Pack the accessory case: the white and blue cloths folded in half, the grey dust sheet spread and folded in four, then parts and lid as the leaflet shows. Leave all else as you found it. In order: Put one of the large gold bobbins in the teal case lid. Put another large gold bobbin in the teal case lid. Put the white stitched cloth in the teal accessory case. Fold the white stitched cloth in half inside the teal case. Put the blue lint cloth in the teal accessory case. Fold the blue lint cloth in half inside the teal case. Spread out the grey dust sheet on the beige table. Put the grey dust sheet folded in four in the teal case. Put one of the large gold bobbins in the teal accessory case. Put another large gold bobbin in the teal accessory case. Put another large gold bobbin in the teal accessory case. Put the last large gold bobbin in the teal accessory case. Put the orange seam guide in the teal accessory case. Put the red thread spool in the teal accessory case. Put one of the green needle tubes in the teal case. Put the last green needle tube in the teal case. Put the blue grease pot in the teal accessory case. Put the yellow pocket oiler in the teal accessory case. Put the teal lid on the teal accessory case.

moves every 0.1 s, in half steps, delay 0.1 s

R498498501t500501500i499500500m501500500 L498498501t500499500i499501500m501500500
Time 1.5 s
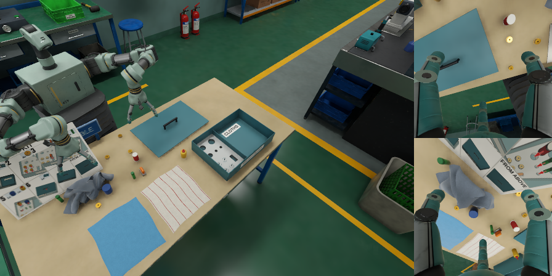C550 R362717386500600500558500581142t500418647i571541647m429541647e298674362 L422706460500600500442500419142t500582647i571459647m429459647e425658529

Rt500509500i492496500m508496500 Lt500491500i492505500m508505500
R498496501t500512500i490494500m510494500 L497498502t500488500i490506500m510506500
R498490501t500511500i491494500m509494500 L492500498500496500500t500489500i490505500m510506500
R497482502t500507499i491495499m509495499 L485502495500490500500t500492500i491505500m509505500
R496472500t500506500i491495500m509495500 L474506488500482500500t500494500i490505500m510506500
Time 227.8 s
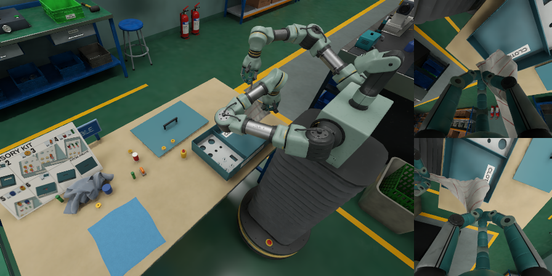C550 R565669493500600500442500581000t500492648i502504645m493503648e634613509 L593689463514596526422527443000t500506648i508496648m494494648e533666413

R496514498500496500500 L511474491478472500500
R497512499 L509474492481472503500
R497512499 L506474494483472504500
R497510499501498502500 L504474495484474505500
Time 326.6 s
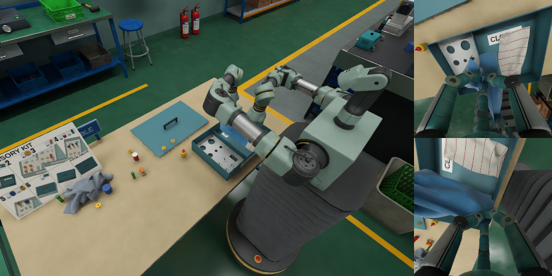C550 R572704440498600504549504413000t500499647i507505648m489510645e609658492 L542704468502600496551502586003t500508645i507492644m491495646e519632402

B501466501
B500471500
B500476500
B500481500
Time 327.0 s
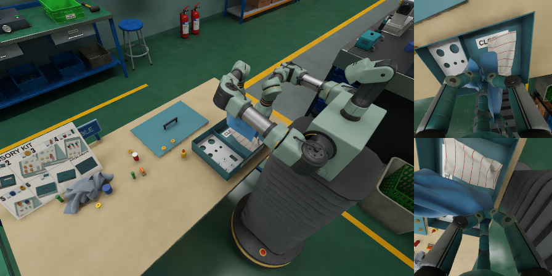C550 R581704449498600504549504413000t500499647i507505648m489510645e619658502 L552704478502600496550502586003t500508645i507492644m491495646e529632412

B500486501
B500492501
hold
hold
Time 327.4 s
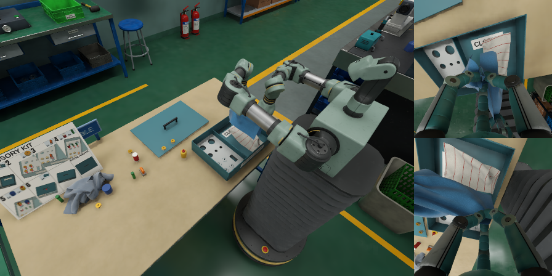C550 R585704453498600504549504413000t500499647i507505648m489510645e623658506 L555704481502600496550502586003t500508645i507492644m491495646e533632416

hold
hold
hold
hold
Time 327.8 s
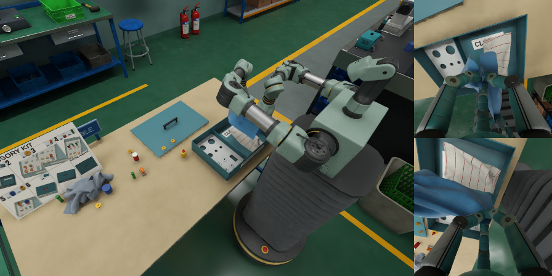C550 R584704452498600504549505413000t500499647i507505648m489510645e623658507 L554704481502600497550502586003t500508645i507492644m491495646e533632416

hold
R503498501 L503498498
R506500501 L504500500
R513506509 L513506509
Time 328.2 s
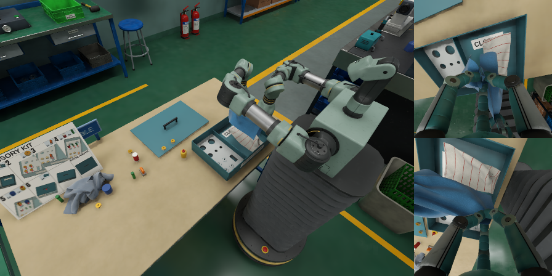C550 R584704453498600504549504413000t500499647i507505648m489510645e624658507 L555704481502600497550502586003t500508645i507492644m491495646e533632416

R522514517 L523512518
R535522530500502500500 L538522533500502500500
R546530539 L549530543
R555534545 L557536549
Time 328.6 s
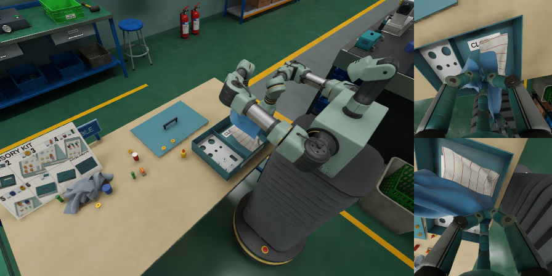C550 R588707456498600504549504413000t500499647i507505648m489510645e627659509 L559707484502600497551502586003t500508645i507492644m491495646e536634419

R557536549500502500500 L561536551501502502500
R559538548500504500500 L560538549
R555538545 L556536547503504501500
R544538536 L545538538
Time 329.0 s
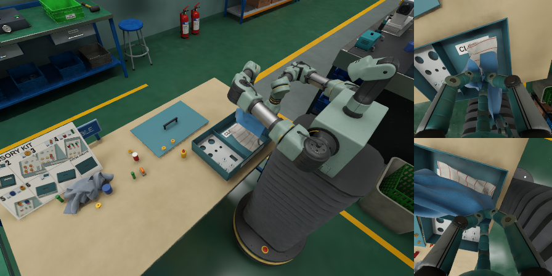C550 R598713464498600504547504412000t500499647i507505648m489510645e640663515 L569713493502600496552502586003t500508645i507492644m491495646e545639428

R531538526 L533538526
R515538509 L516538511
R502540496 L502538499
R491538487 L491538489
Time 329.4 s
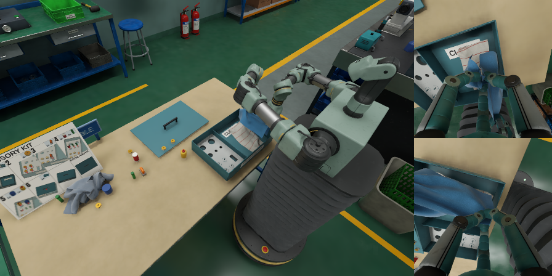C550 R603720469498600504547504412000t500499647i507505648m489510645e650667518 L574720498502600497553502585003t500508645i507492644m491495646e552645433

R485536481 L484536482
R482532479 L480532477
R478528473 L478528473
R476524470 L475524471
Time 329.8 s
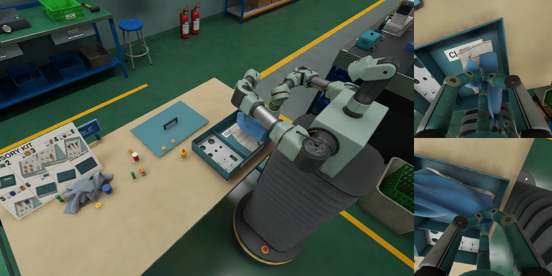C550 R600727466498600504547504412000t500499647i507505648m489510645e648672516 L571726496502600497553501585003t500508645i507492644m491495646e550649432

R472522468 L472522468
R471522466e461508480 L470522467
R471522466e461506480 L471522466
R472524468e463506479 L471524466
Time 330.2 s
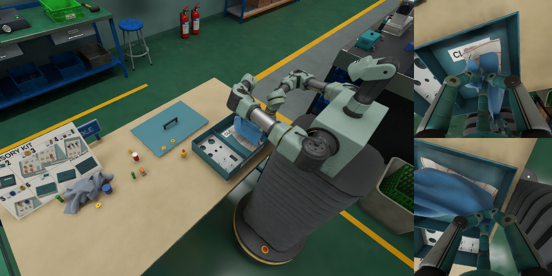C550 R595731461498600504547504412000t500499647i507505648m489510645e642675513 L567731491502600497553501585003t500508645i507492644m491495646e545651429

R472526468e465508479 L472526468
R475530468e465506479 L472528468
R475530468e467508478 L473530470
R476532470 L475532471
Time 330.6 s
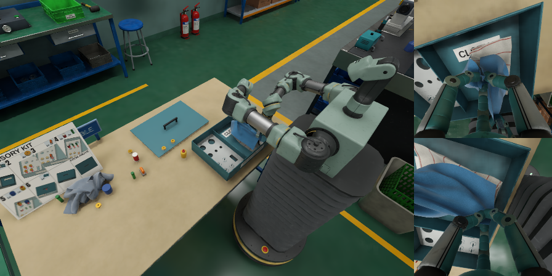C550 R591736457498600504547504412000t500499647i507505648m489510645e636676509 L562736486502600497553501585003t500508645i507492644m491495646e540653425

R475532471e471512476 L475534471
R476534470e471510476 L475534471
R476534470e471510476 L475534471
R476534470 L475534471
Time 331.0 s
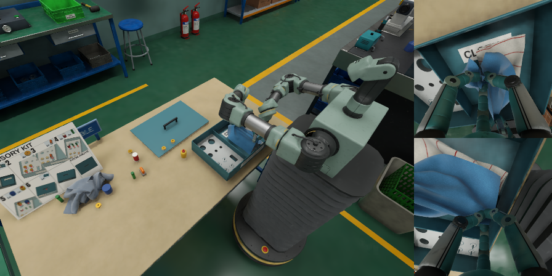C550 R586742452498600504547504412000t500499647i507505648m489510645e630677505 L557742482502600497553501585003t500508645i507492644m491495646e537657421

R476534470 L475534471
R475534471e476516473 L476532473
R476532473e471506473 L476532473
R478532473e474506474 L477530475
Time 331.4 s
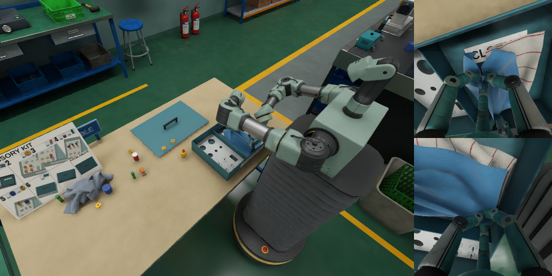C550 R581748448498600504547504412000t500499647i507505648m489510645e625680501 L553748477502600497553501585003t500508645i507492644m491495646e534660417

R479528475 L478528476
R483526477 L482526479
R485522481 L484522479
R488520481 L486520483
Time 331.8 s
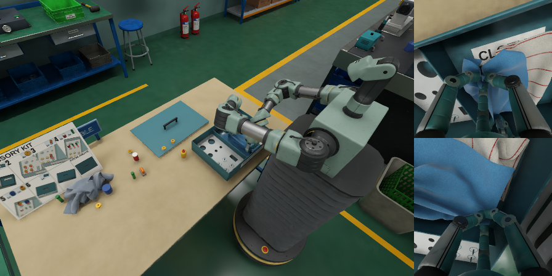C550 R578753444498600504547504412000t500499647i507505648m489510645e621682497 L549753474502600497553501585003t500508645i507492644m491495646e532663414

R489518483 L488518484
R490514485 L490516488
R492512488e488502489 L491512489
Re488494493
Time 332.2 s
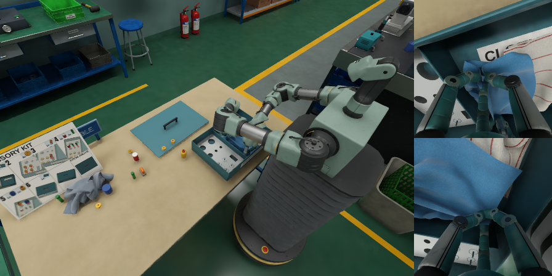C550 R575757442498600504547504412000t500499647i507505648m489510645e619684493 L547757471502600497553501585003t500508645i507492644m491495646e530666412

R500502496 L497500495
Re493488500 L501498497
hold
hold
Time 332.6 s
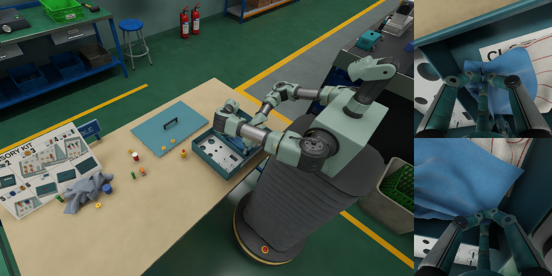C550 R575757441498600504547504412000t500499647i507505648m489510645e618683493 L546757471502600497553501585003t500508645i507492644m491495646e530666411

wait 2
R501496497 L500496500
R502494499 L501492502
R506484501 L505484504
R509474506 L510472508
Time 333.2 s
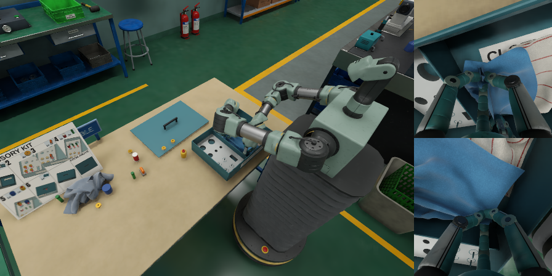C550 R575757441498600504547504412000t500499647i507505648m489510645e618682493 L546757471502600497553501585003t500508645i507492644m491495646e530666411

R515458512 L513460513
R519448519 L516448518
R521440522 L518440521
R522436524t500525482i468481472m526482480 L522434524
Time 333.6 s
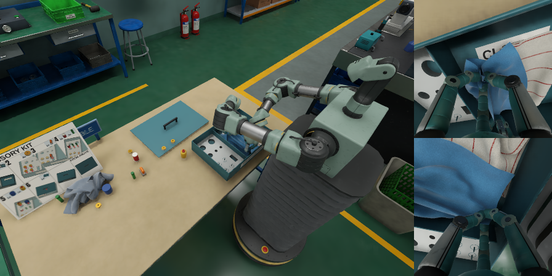C550 R577751444498600504547505412000t500499647i507505648m489510645e618679496 L548751473502600497553501585003t500508645i507492644m491495646e530663412

R522434524 L523432525
R523434525t500527480i466479468m528480477 L526432526
R527436530t500530477i463478464m531479473 L527432530
R531434534t500527480i466479468m528480477 L531434534
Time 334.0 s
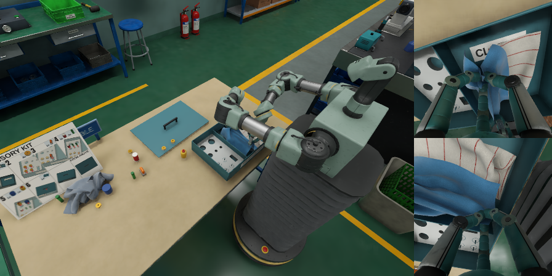C550 R580740448498600504547505412000t500499647i507505648m489509645e621671501 L552740477502600497553501585003t500508645i507492644m491495646e532656416

R534434538t500522485i471483476m523484484 L534432538
R536434538t500517490i478487484m516488490 L537432540
R537436540t500515491i479487486m514489491 L537432540
R539438542 L537436540
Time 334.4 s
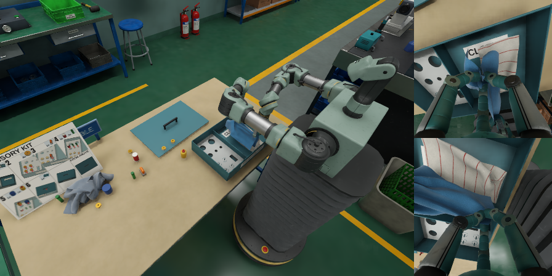C550 R586730454498600504547504412001t500498647i507505648m489509645e627663508 L557730484502600497553501585003t500508645i507492644m491495646e536650420

R536444541i479487485 L537444540
R536454541m515489491 L539454542
R539468542 L539466542
R540478544 L539478542
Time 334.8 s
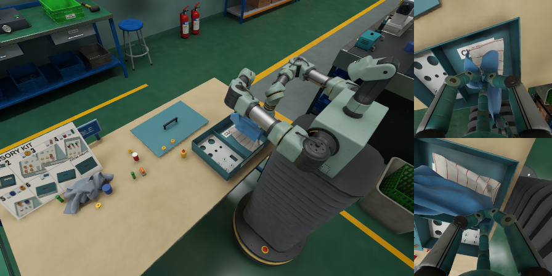C550 R592721462498600504547504412001t500498647i507505648m489509646e635656514 L563721491502600497553501585003t500508645i507492644m491495646e542644426

R540484544 L539484542
R539488542 L539488542
R536492538 L536492538
R531498534 L531496534
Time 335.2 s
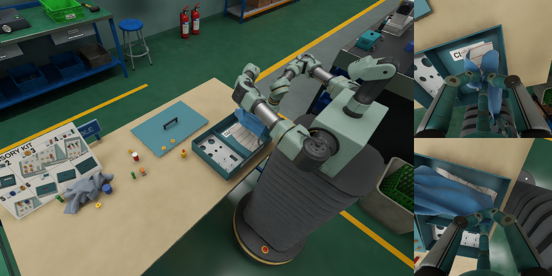C550 R599719469498600504547504412001t500498647i507505648m489509646e645653518 L570718499502600497553502585003t500508645i507492644m491495646e551644433

R522508524 L522508524
R516518514 L516518514
R508526505 L508528505
R503532501 L502532499
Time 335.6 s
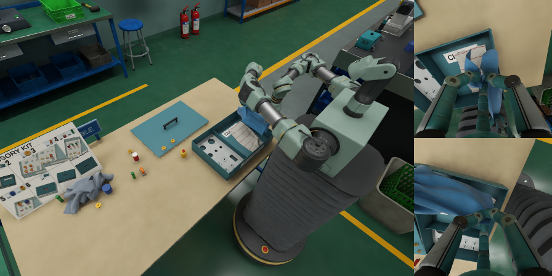C550 R603721474498600504547504412001t500498647i507505648m489509646e652653521 L574720503502600497553502585003t500508645i507492644m491495646e558646437

R501536497 L498534497
R498538494 L497538492
R495540489t500519488i475485481m518487487 L495540489
R491540487t500522486i472483478m522485485 L491540487
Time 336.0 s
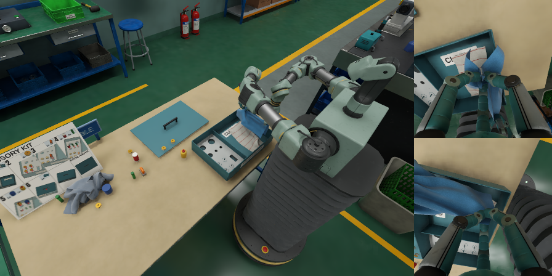C550 R603727474498600504547504412001t500498647i507505648m489509646e653657520 L574727503502600497553501585003t500508645i507492644m491495646e559650437

R486540483t500519488i476485482m518487488 L486540483
R485540481t500521486i472483478m521485485 L485540481500500500500
R484542479t500524484i469482474m525483482 L483540480
R484542479t500527481i467480470m527481478 L482542479
